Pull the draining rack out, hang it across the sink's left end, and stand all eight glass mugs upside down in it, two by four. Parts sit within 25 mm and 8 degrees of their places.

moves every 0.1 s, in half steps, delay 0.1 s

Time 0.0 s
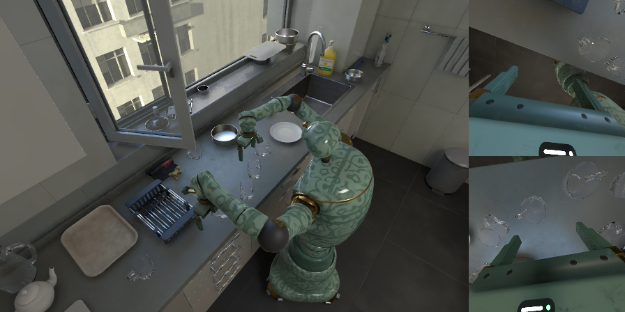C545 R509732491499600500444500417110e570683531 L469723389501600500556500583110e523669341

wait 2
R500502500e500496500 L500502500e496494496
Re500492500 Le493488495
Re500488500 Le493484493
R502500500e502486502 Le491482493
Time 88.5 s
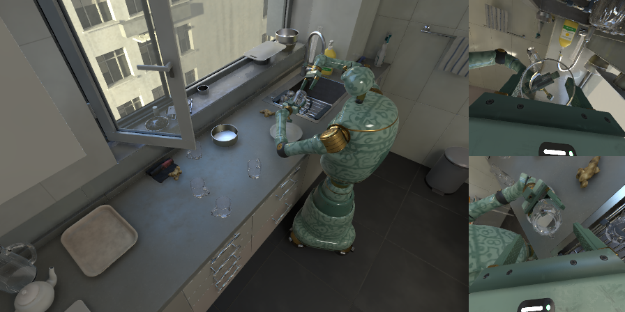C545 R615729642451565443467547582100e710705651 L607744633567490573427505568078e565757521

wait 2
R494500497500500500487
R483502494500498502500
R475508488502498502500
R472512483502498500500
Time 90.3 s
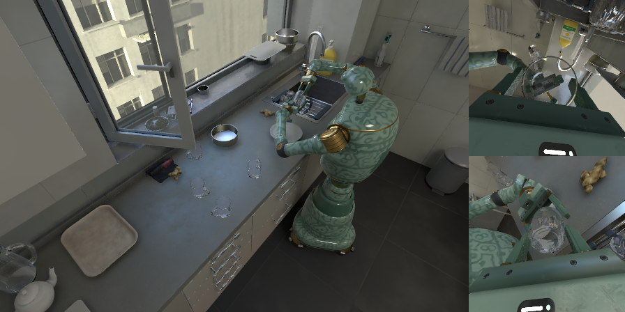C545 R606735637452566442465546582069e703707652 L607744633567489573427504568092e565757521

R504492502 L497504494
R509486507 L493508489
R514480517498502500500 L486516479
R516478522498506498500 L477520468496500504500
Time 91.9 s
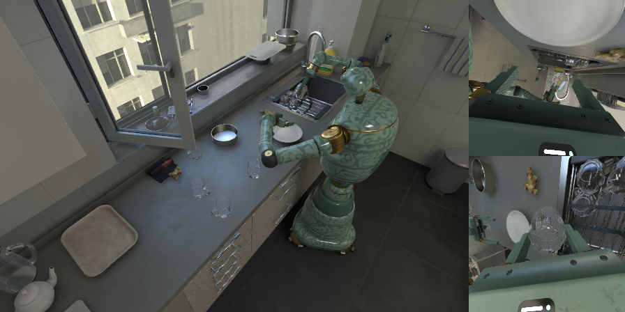C545 R613735661452584475541547578069e707700651 L573749578561550561430499571110e538724470

R507508533498536480500 L442496403475506527500
R505508534498534480500 L442496403475504527500
R507508533500534480500 L442496401477504526500
R507506533500536480500 L442496401477504526500
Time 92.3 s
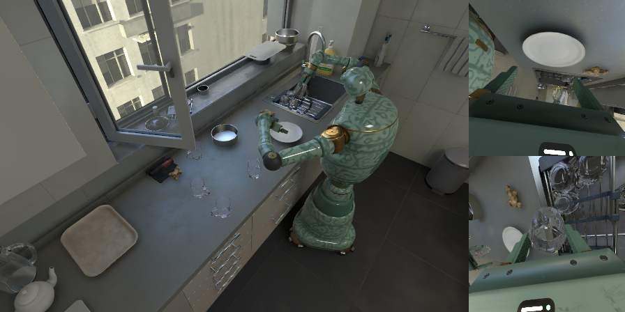C545 R614737669460591486567539563069e703698652 L560748557550572549432498574110e540715457

R507506533498536480500 L440494402477504526500
R509508533498536480500 L440494402474504525500
R509508533500536480500 L440494400474504525500
R507506531500534480500 L440494400475506527500
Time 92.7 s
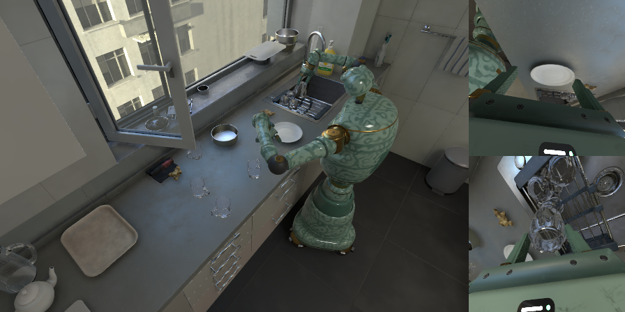C545 R616740677472596494587528540069e697695652 L547747535536587533435498576110e545709446

R509506531500536478500 L440494400477506526500
R509506531500536480500 L438492402477504526500
R509506531500534480500 L438492402475502527500
R509508529498534480500 L440494404475502527500
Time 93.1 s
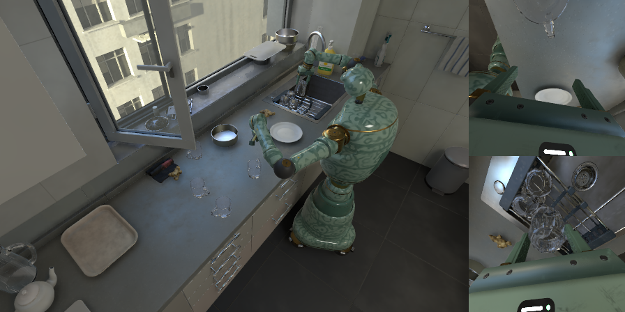C545 R618742684487599500598513514069e688693651 L533746514518597516438498578110e550707438

R506514523498530484500 L447500415478504524500
R506522518501522488500 L457508430484504520500
R505526512501514492500 L473514452489502511500
R503524506500506496500 L485516473493500507500
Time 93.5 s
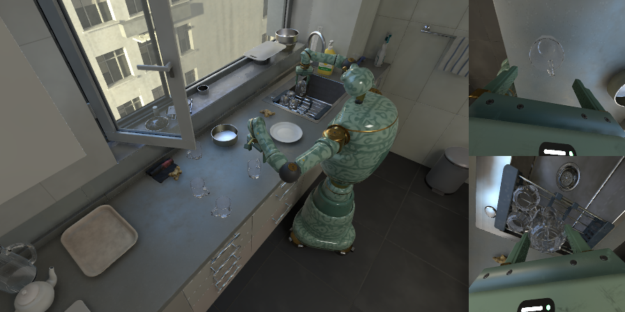C545 R619746689499600500600501494069e681694651 L522747497502600503440499580110e555707432

R502514502 L495512488
R502504500 L500506498
R502500498
hold
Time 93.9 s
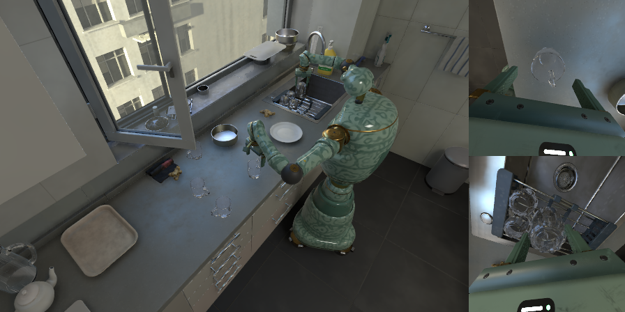C545 R619749690500600500600500492069e681695651 L521749495500600500440500580110e555707432

hold
hold
L498504498500502500500
R502500500 L496510496
R502510500 L496520496500502500500
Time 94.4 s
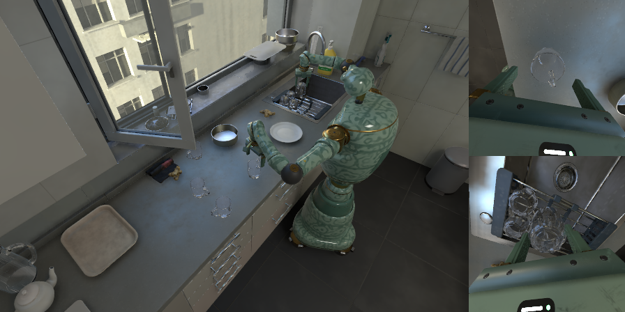C545 R619749690500600500600500492069e681695651 L520750495500600500440500580110e555707432

R500522500 L496528496500504500500
R502534500 L496536496
R502542500 L496540496
R502548500 L498540498500500502500
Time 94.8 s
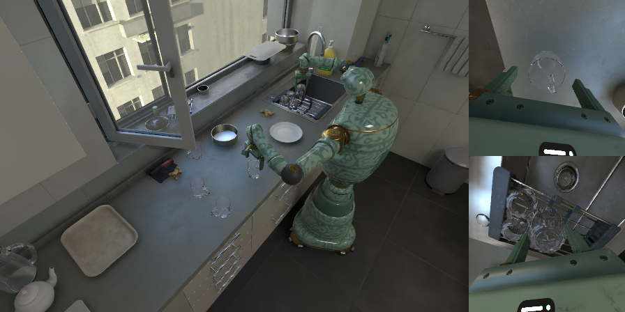C545 R619756690500600500600500492069e681699652 L519757494501600500442500581110e555708431

R500548500 L500538500500500502488
R500546498 L502534498
R500542498 L502530498
R500538500 L502522498
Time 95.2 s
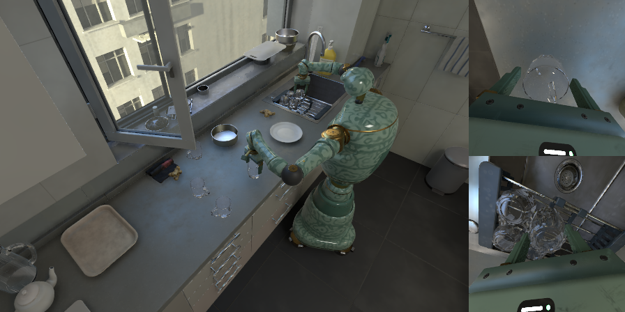C545 R619767690500600500600500492069e680705652 L519766494500600500442500581098e556709431

R500532500500502500500 L500516498
R498524500 L500510500
R498520500 L502504500500500500460
R498514500 L502500500500500500460
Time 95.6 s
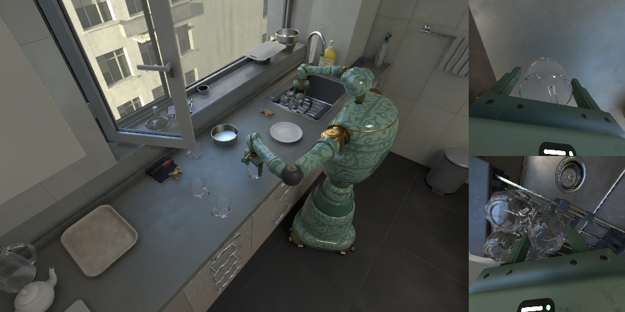C545 R619775690500600500600500491069e679708652 L519769494500600500442500581096e555709431

R500510500 L500500498500500500460
L500500500500500500490
R500500498500502500500 L500500500500500500490
L500500500500500500490
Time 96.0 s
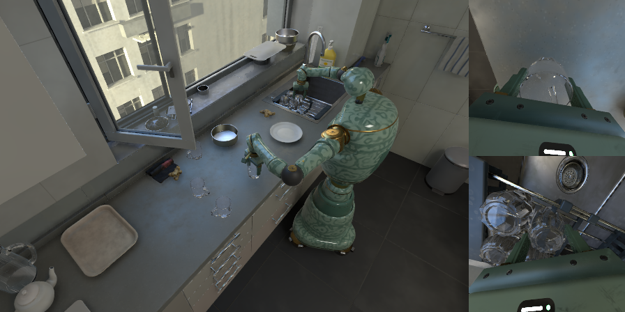C545 R619777691500600500600500491069e679709652 L519769494500600500442500581078e555709431

hold
hold
hold
hold
R500498500
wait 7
R500498500500500500510
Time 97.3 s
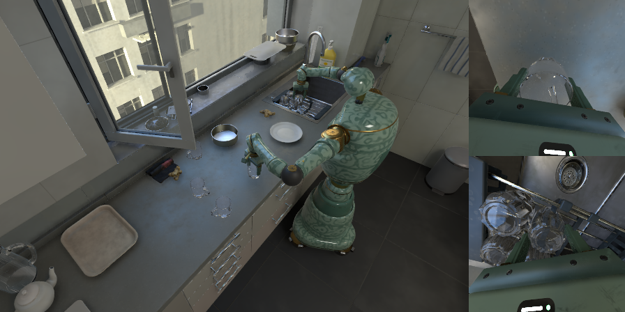C545 R618777691500600500600500490069e678709652 L519769494500600500442500581078e555709431

R500498500500500500508
hold
hold
L500498500
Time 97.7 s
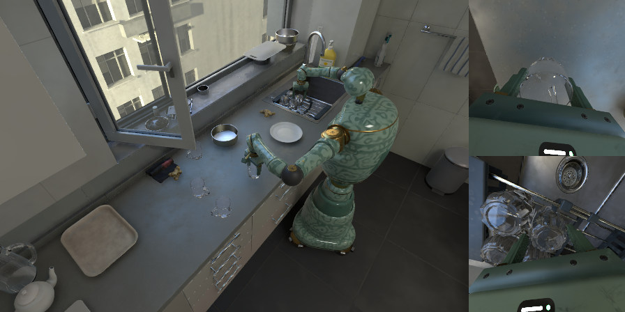C545 R618777691500600500600500490077e678709652 L519769494500600500442500581078e555709431

R502494498 L500490500
R502482498 L500474500
R502464500 L502452498
R500452498500498502523 L504434500
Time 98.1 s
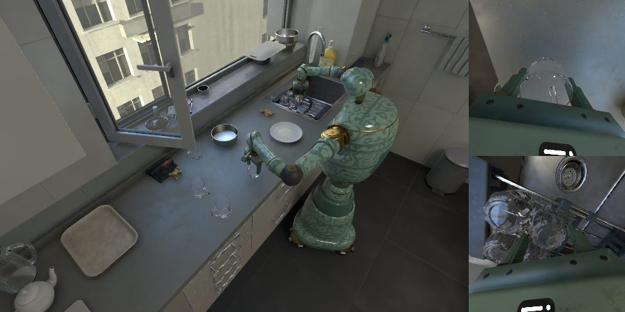C545 R618773691500600500600500490077e679707652 L519764494500600500442500581078e556708431

R497446492501494506500 L507428507502500498500
R495448486499488512500 L512432519505498493500
R492458477498482520500 L524446540511496485500
R487468467497474528500 L538464562514492478500
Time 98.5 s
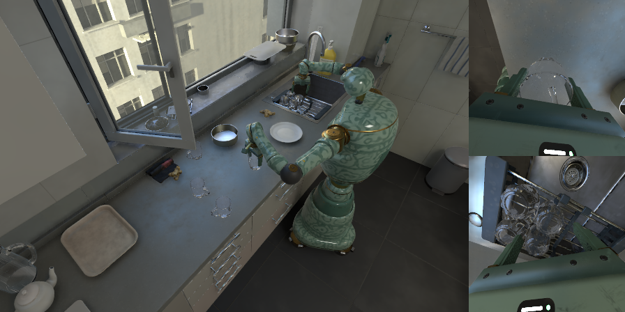C545 R617762687491600500600509499100e686703652 L522750499506600504441500580078e553707434

R486476463495470533500 L550482581519490472500
R486480459495468535500 L556492595523490468500
R484480457496468537500 L558496599525488465500
R483480455496466539500 L560496600525488465500
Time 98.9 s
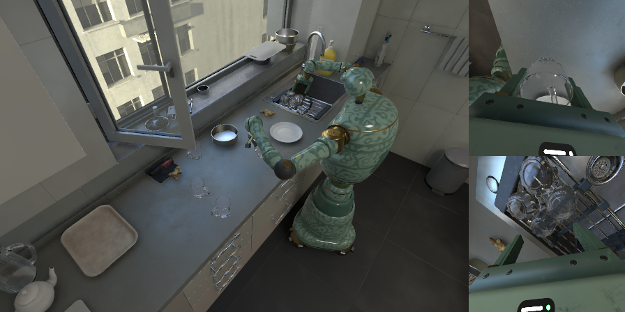C545 R613757679466594492591535522100e698706653 L534748519528594521434503575078e547709442

R483480455496466539500 L560494600527488465500
R485480455496468537500 L560494600527488465500
R485480455496468537500 L558494601525488465500e482514536
R487478455494466537500 L558492601525486465500
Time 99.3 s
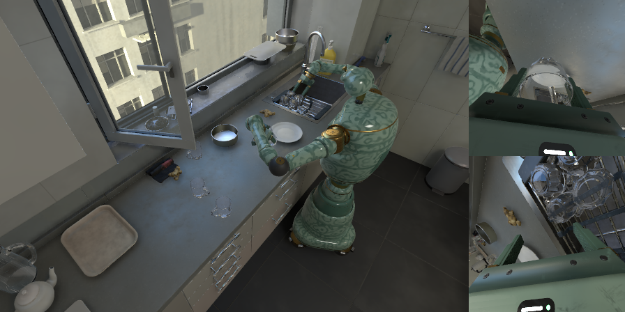C545 R610752668445581478569558542100e707710652 L547747541549578540429508570078e543713450

R487478455494466537500 L556490599527486465500
R487478453496466537500 L556490599527488465500
R489478453496468537500 L554492599525488465500
R489476455496468537500 L554492599525488465500
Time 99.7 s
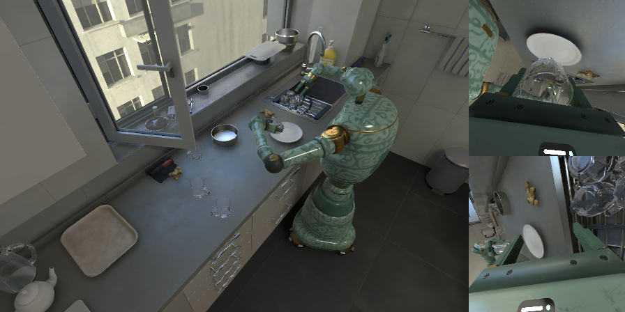C545 R607747658433563460538575554100e710714651 L560745563562554557426516565078e540720460

R491476455496466537500 L554492599527486465500
R491476453496466537500 L554492597527486465500
R491476453496466537500 L554490595527486465500
R493476454496468537500 L554490597525488467500e521582568
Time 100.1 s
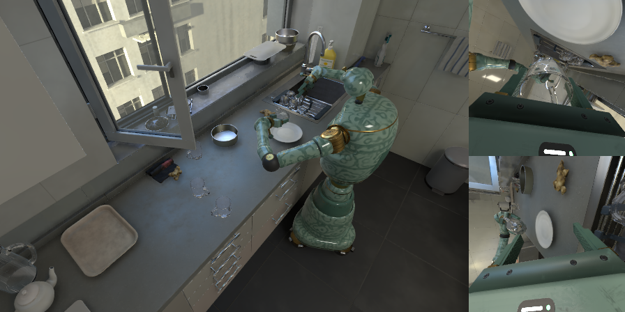C545 R605742648431542441501582557100e709719651 L572744585566524571425524562078e540732473

R495476454496468537500 L552490597525488467500e536596575
R495478454496468537500 L552492595525486465500e552604577
R491482453497472530500 L549492590523488468500e562596578
R487486455498478524500 L544492580521490474500e568584576
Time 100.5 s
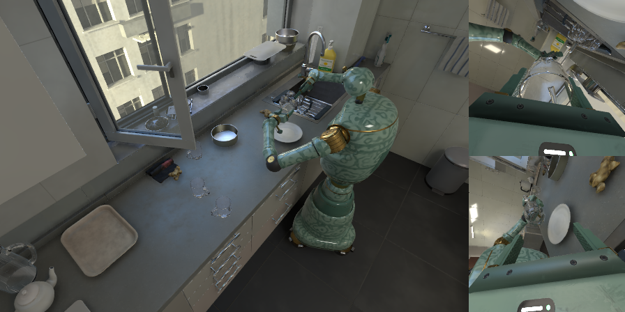C545 R603738638439523424467579551100e703724651 L583742606562495578427532560078e550753491

R486494461500486516500 L536492563514492480500e556558559
R487500469499492508500 L528494543509494487500
R490500479 L516494522
R495500488 L507498507
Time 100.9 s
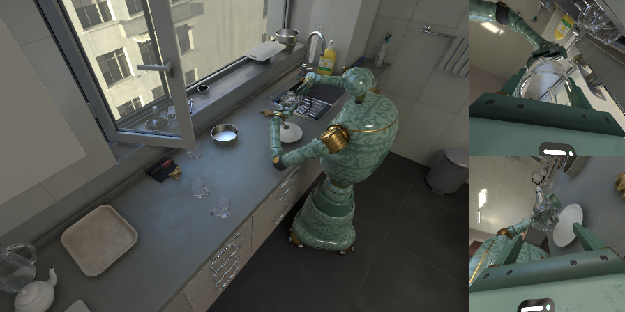C545 R600737631443518420457576548100e700727651 L589740616558483580428536560078e558761501

hold
hold
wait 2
R493498495500500500487 L502498498502500500500
R485496489
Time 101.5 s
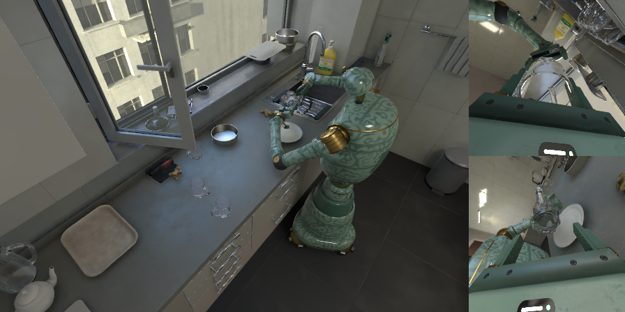C545 R599737631443518420457577548100e699727651 L589740616558483580428535560078e559762501

R474494483500500502500 L500496500
R470494477500502502500 L500496500
R471498473
R477502472
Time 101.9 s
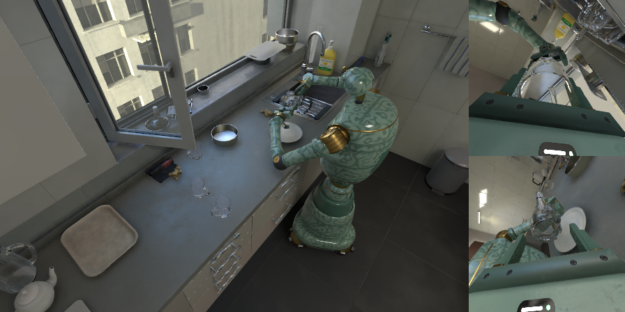C545 R594737627442517420457576548087e695728651 L589740616558482580428535560078e559762501

R486504477
R492502485500500500460
R497500492500500502460
R500500498500500502460
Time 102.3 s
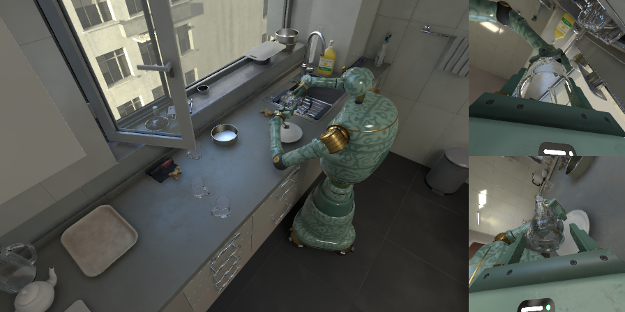C545 R590737623442517420456576548074e693729650 L589740616558482580428535560078e559762501

R500500500500500500490
R500500500500500500490 L502498498500500500515
R500500500500500500490
hold
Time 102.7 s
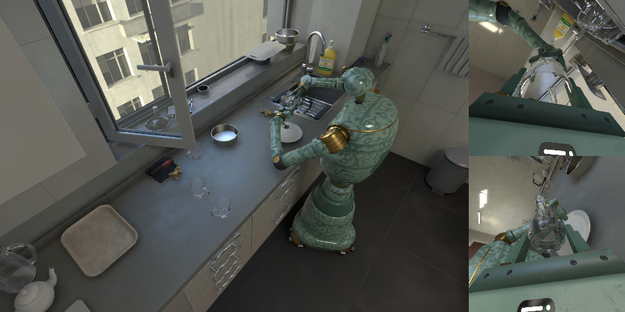C545 R590737623443516420456576547069e693729650 L589741616557483580428535559078e558761501

hold
hold
R502496498
R502496498 L500500498500500500518
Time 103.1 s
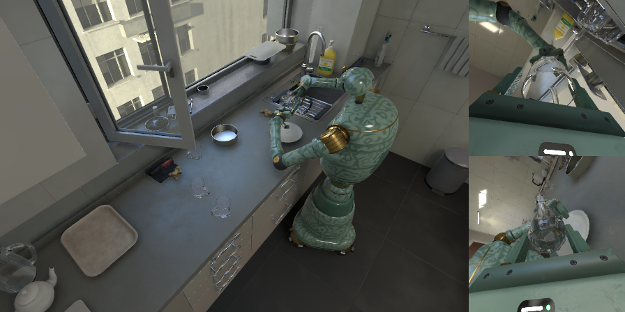C545 R590738623442517420456576548069e693729650 L589740616557483580428535560093e558761501

R506494503 L497500494
R511494511 L493502487
R516494520500502500500e514488503 L485504473
R521492528500504496500 L476506460496502504500
